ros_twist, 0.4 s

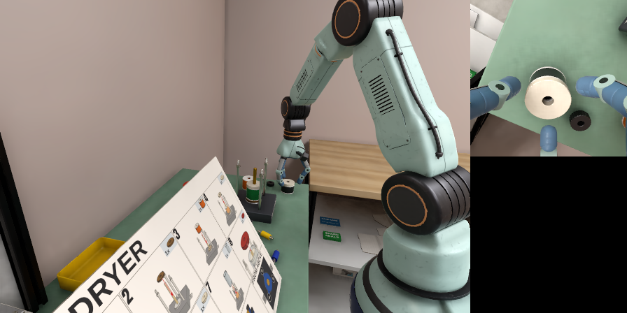R 245 -345 49, 0 0 -100, 100 2 0, 59, tips 0 -38 146, 33 19 146, -32 19 147. Base. Camera 203 543 448, 24 -91 -35, -96 -27 3

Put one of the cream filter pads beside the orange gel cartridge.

twist: {linear: {x: 0.023, y: 0.037, z: 0.181}, angular: {x: 0.01, y: 0.01, z: -0.83}}
gripper: {position: 0.060}
thumb: {thumb_x: 0.000, thumb_y: 0.000, thumb_z: 0.000}
index: {index_x: 0.000, index_y: 0.000, index_z: 0.000}
middle: {middle_x: 0.000, middle_y: 0.000, middle_z: 0.000}
cmd_vel: {linear: {x: 0.000, y: 0.000}, angular: {z: 0.000}}
